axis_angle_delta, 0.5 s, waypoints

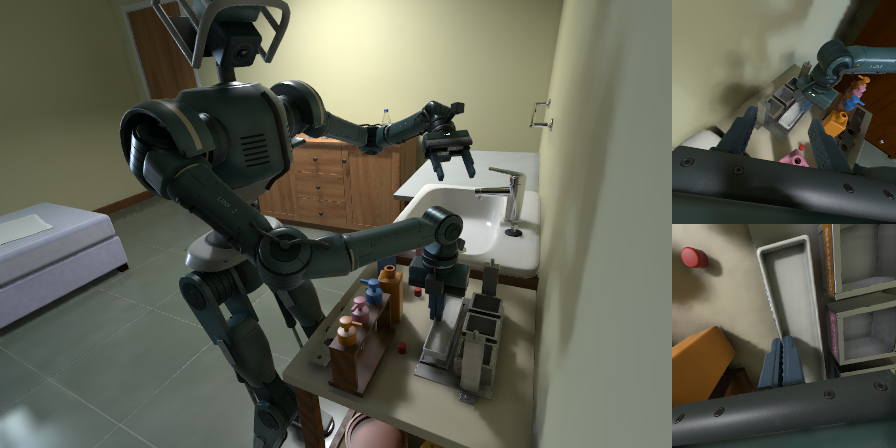R 519 -29 44, 0 0 -100, 100 0 0, 2. L 503 195 285, 42 -74 -53, -87 -49 0, 62. Base. Camera 642 -641 546, -45 79 -42, 88 46 -8

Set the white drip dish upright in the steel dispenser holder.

right position: 0.0 0.1 -2.2; rotation: -0.08 0.05 -1.00 0.4; gripper: 0.0
left position: 0.0 0.0 0.0
base: 0.0 0.0 0.0
